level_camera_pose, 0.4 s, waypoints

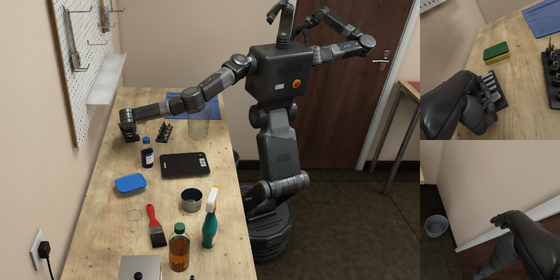R 589 765 2252, 0 100 1, -67 0 74, 96, tips 15 -12 123, 21 106 124, 4 106 125, -13 107 122, -28 104 102. L -323 1058 1573, 14 98 15, 43 7 -90, 0, tips 18 -35 106, 19 -54 108, 7 -44 64, -10 -42 57, -22 -41 52. Base. Camera 1242, 3 56 83, 100 -5 0
R647691813500600501433500574096t500500500i500500500m500500500r500500500l500500500 L419764643514598515543507410000t500500500i500500500m500500500r500500500l500500500 B500500500

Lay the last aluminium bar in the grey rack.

R647691813500600500433500574096 L419765643514598514543507410000t501497498i501504498l501501501
